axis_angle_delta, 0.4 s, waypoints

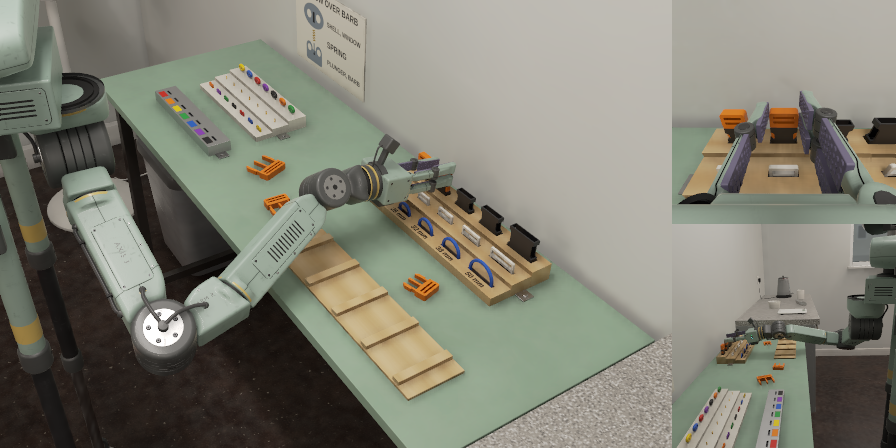R 851 -44 88, 94 30 -16, 30 -95 0, 33. Base. Camera 355 -1206 901, 20 77 -60, 97 -25 0

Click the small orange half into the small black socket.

rotation: -0.65 0.76 -0.04 0.7; gripper: 4.3
base: 0.0 0.0 0.0
